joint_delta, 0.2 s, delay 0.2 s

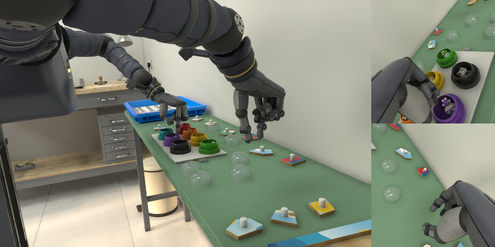R joints 107 82 -115 122 76 -47 20, 471 -310 138, 0 0 -100, 91 42 0, 12, tips 15 28 124, 15 66 125, 7 44 74, -10 41 66, -21 39 60. L joints 93 61 -124 129 25 -25 67, 427 122 61, 7 -24 -97, -74 64 -21, 0, tips 21 -44 80, 17 -48 125, 6 -43 74, -10 -40 66, -22 -39 60. Torso joints 665. Base. Camera 179 -829 301, 27 94 -22, 95 -30 -8

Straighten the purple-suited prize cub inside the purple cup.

R500500500500500500500501t500500500i500500500m500500500r500500500l500500500 L668453298461627697339500t500500501i500500500m500500500r500500500l500500500 B500500500
